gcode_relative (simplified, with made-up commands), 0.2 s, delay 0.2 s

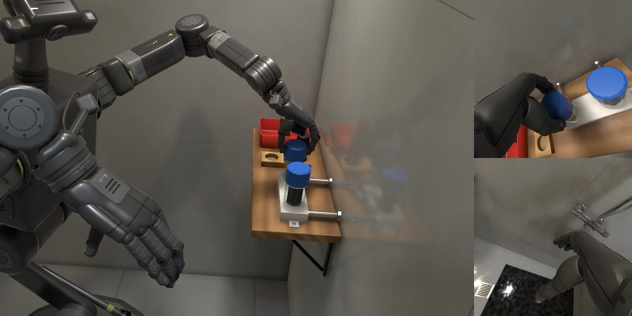R 400 -340 275, 0 0 -100, 100 0 0, 96, tips 15 -12 123, 21 106 124, 4 106 125, -13 107 122, -28 104 102. L 585 276 129, -1 0 -100, -96 -27 1, 52, tips 16 -13 124, 23 -80 125, 6 -81 125, -10 -40 58, -21 -40 53. Base. Camera 592 -729 688, -14 85 -52, 98 19 6

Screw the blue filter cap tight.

T2 G91 G1 X-0.2 Y-1.0 Z0.0 A-0.1 B0.1 C-18.1 S37.1
T2 M100 (thumb) -0.5 -1.6 -0.7
T2 M100 (index) -0.4 1.4 -0.3
T2 M100 (little) -0.4 -1.0 -0.9
